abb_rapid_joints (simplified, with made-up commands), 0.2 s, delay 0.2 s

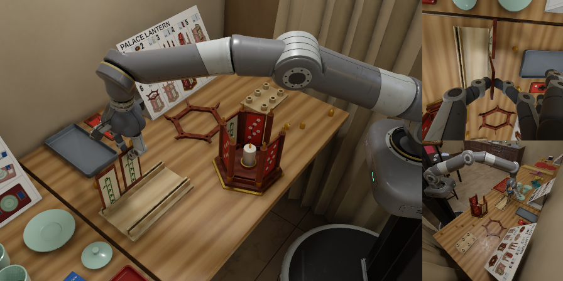R joints -12 61 -12 43 -17 86 9, 824 79 184, 8 -5 -100, 86 -50 9, 1, tips 0 -14 175, 30 112 167, 0 10 177, -30 112 167. Torso joints 756. Base. Camera 488 806 969, 10 -71 -69, -99 -15 2
MoveAbsJ [-11.6,61.4,-12.4,42.9,-16.9,86.0,8.9], v10, fine, tool0;
g_MoveTo 1.2;
Set_thumb [0.0,-14.5,175.5];
Set_index [30.3,112.1,167.1];
Set_middle [0.0,10.0,177.5];
Set_ring [-30.3,112.3,167.0];
Set_torso [756.2];
Set_base [0.0,0.0,0.0];

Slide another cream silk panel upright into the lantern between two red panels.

MoveAbsJ [-13.9,50.9,-14.5,55.3,-16.3,84.2,15.8], v300, fine, tool0;
g_MoveTo 0.4;
Set_thumb [0.0,-7.5,172.4];
Set_index [30.3,100.3,174.4];
Set_middle [0.0,0.0,172.7];
Set_ring [-30.3,99.9,174.6];
Set_base [0.1,0.0,0.0];
